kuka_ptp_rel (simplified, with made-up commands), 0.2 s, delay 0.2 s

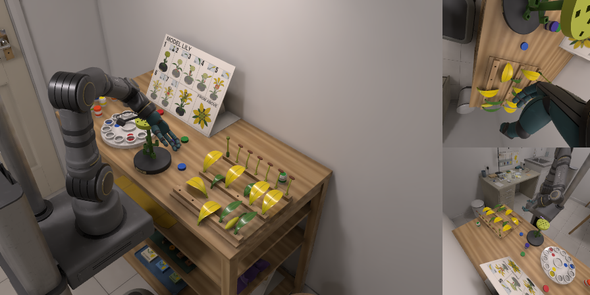R joints -32 -2 1 128 -49 75 5, 333 -1 216, -21 -93 -29, 70 7 -71, 42, tips 13 12 104, 17 67 106, 3 67 105. Torso joints 591. Base. Camera -242 -806 1022, 54 55 -64, 71 -70 0

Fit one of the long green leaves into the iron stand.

PTP_REL {A1 6.75, A2 10.42, A3 -2.38, A4 -11.10, A5 8.18, A6 2.65, A7 -8.74}
GRIP(42.4)
